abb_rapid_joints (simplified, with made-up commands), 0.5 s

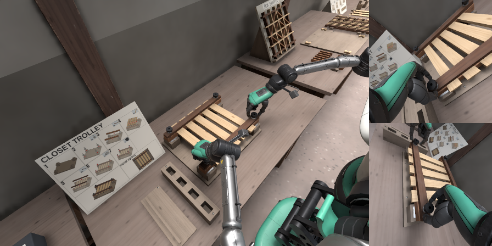R joints 124 57 -105 113 100 -50 1, 525 -107 131, 0 0 -100, 59 81 0, 21, tips 15 21 124, 15 72 126, 7 43 74, -10 39 64, -22 39 59. L joints 134 72 -113 123 73 -63 50, 530 232 132, -1 -1 -100, -99 11 1, 21, tips 15 -22 124, 15 -72 125, 7 -43 73, -10 -40 64, -22 -39 56. Torso joints 140. Base. Camera 277 510 758, 54 -41 -73, -69 -72 -10
T_ROB_R: MoveAbsJ [124.4,56.8,-104.6,112.9,99.5,-50.5,0.7], v10, fine, tool0;
T_ROB_R: g_MoveTo 21.5;
T_ROB_R: Set_thumb [14.9,21.3,124.2];
T_ROB_R: Set_index [14.9,72.4,125.7];
T_ROB_R: Set_middle [6.5,43.2,73.5];
T_ROB_R: Set_ring [-9.8,39.2,64.3];
T_ROB_R: Set_little [-21.7,39.0,58.5];
T_ROB_L: MoveAbsJ [133.9,71.9,-113.1,123.0,73.0,-62.8,49.9], v10, fine, tool0;
T_ROB_L: g_MoveTo 20.9;
T_ROB_L: Set_thumb [14.9,-21.8,124.3];
T_ROB_L: Set_index [14.8,-72.1,125.1];
T_ROB_L: Set_middle [6.6,-43.2,73.1];
T_ROB_L: Set_ring [-10.3,-40.1,63.9];
T_ROB_L: Set_little [-21.9,-39.2,56.2];
Set_torso [139.9];
Set_base [0.0,0.0,0.0];

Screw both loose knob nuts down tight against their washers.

T_ROB_R: MoveAbsJ [110.2,42.8,-89.6,85.5,127.8,-81.1,-71.2], v300, fine, tool0;
T_ROB_R: g_MoveTo 14.9;
T_ROB_R: Set_thumb [14.9,26.3,124.2];
T_ROB_R: Set_index [14.9,66.3,125.7];
T_ROB_R: Set_middle [6.5,43.4,74.0];
T_ROB_R: Set_ring [-9.8,39.5,65.3];
T_ROB_R: Set_little [-21.5,39.4,59.7];
T_ROB_L: MoveAbsJ [133.3,51.0,-113.5,116.8,71.3,-96.5,113.2], v200, fine, tool0;
T_ROB_L: g_MoveTo 15.3;
T_ROB_L: Set_thumb [14.9,-26.7,124.3];
T_ROB_L: Set_index [14.8,-68.1,125.1];
T_ROB_L: Set_middle [6.6,-43.3,73.7];
T_ROB_L: Set_ring [-10.3,-40.1,65.9];
T_ROB_L: Set_little [-20.9,-39.1,59.0];
